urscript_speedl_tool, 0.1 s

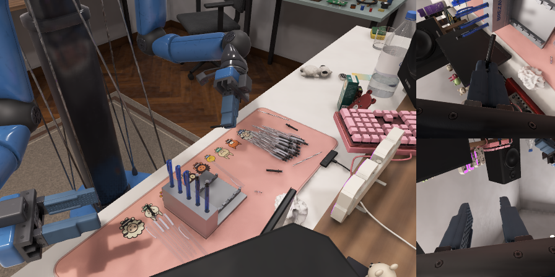R -179 389 294, 94 0 33, -33 0 94, 40. L 51 437 582, -11 47 -87, 54 77 34, 4. Base. Camera 1375, 0 64 77, 100 -1 0

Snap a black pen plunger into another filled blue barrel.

speedl(in_tool([0.000, 0.000, 0.000, 0.00, 0.00, 0.00]), a=5) # right
rq_move(146) # right
speedl(in_tool([0.013, -0.148, 0.127, 0.44, -0.29, 1.21]), a=5) # left
rq_move(255) # left
set_base([0.000, 0.000, 0.00])
